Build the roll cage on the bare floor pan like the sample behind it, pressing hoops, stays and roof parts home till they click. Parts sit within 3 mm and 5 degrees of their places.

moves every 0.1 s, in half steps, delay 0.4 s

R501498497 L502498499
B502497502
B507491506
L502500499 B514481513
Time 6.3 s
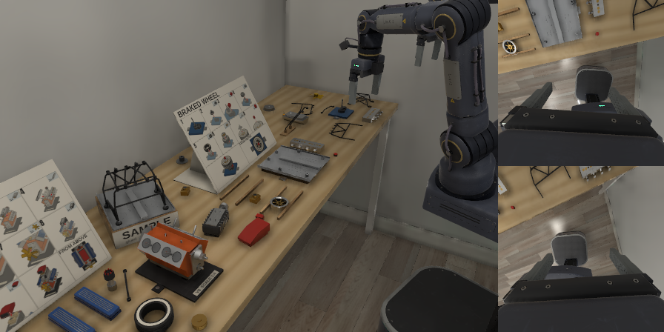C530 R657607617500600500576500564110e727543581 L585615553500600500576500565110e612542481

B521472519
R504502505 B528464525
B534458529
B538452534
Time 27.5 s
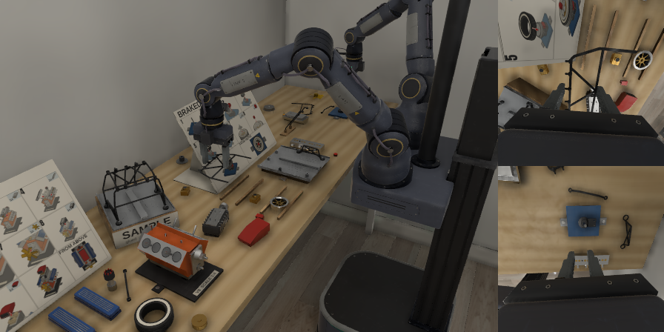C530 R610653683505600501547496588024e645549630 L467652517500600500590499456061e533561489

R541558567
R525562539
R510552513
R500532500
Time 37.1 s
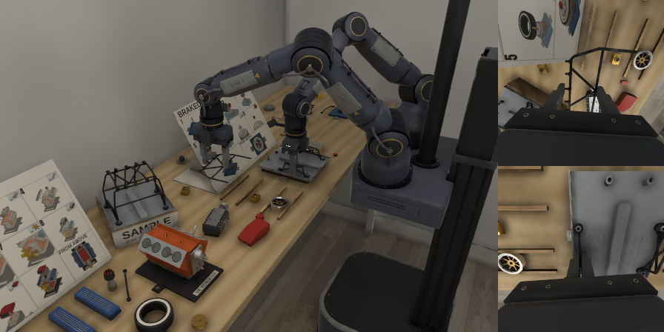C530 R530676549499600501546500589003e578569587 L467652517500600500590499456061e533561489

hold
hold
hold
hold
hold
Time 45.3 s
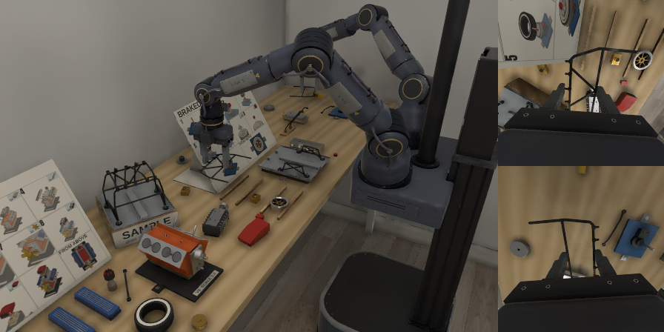C530 R564660700500600501597500476053e614570647 L467652517500600500590499456061e533561489

R512498476
R505500491
hold
hold
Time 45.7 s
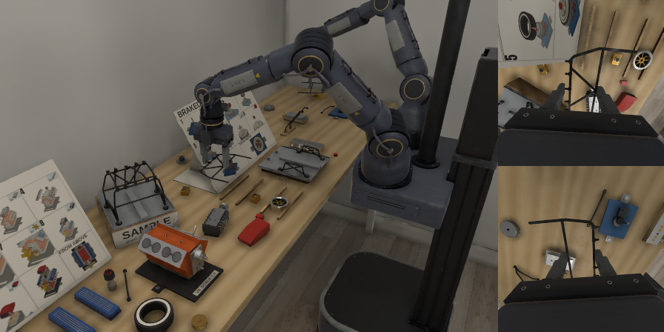C530 R571652684500600501597500476053e623557637 L467651517500600500590499456061e533561489

R502498499
hold
B494503500
B482508500
B470514501
B460520501
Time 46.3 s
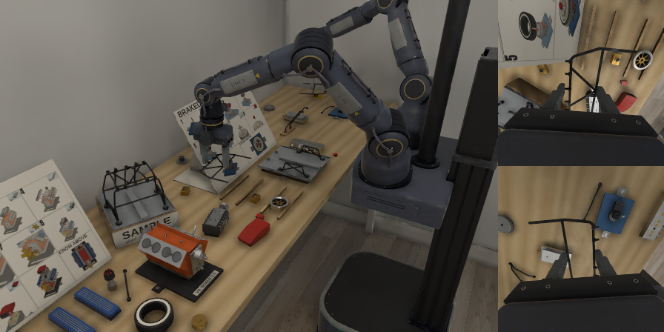C530 R572652681500600500597500476053e625556636 L467652517500600500590499456061e533561489

B450524501
B445526501
B442527501
B443527500
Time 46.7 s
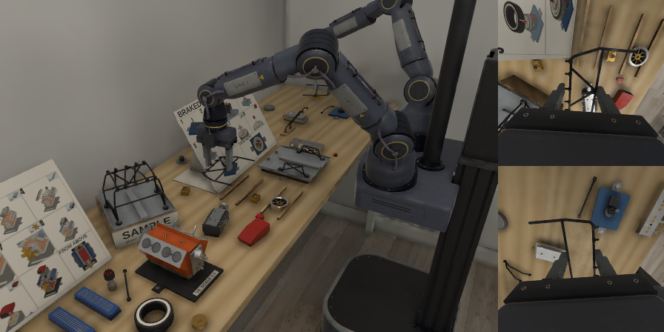C530 R576652675500600500597500476053e629555630 L471651512500600499590499456061e537561482

B447525501
B452523501
B462518501
B474513500
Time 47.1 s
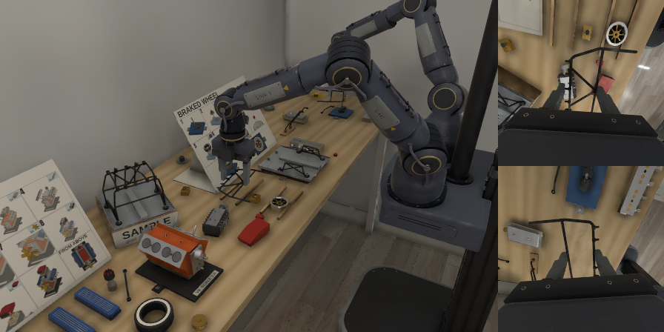C530 R589652653500600500597500477053e642555609 L484651489500600500590500456061e550561461

B486507500
hold
hold
hold
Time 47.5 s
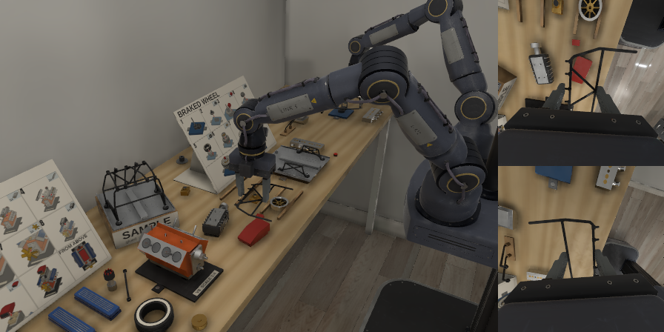C530 R601652634500600500597500477053e653556590 L496651470500600500590500456061e562561442

hold
hold
hold
hold
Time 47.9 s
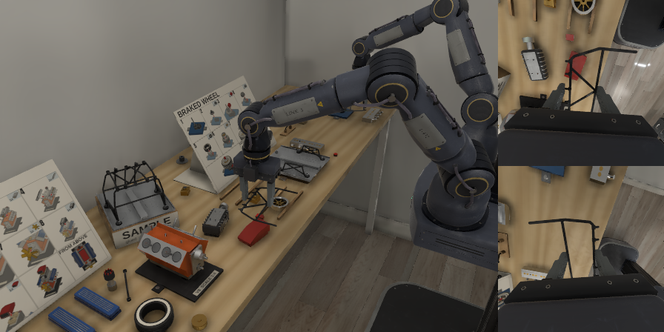C530 R602652631500600500597500477053e655556587 L498652467501600500590499456061e563561439

R501498497500482500500 L508476518496500506500
R500498494500462500500 L514454540490500513500
R499498492500446500500 L523448566484500520500
R497500493500434500500 L529460585482500525500
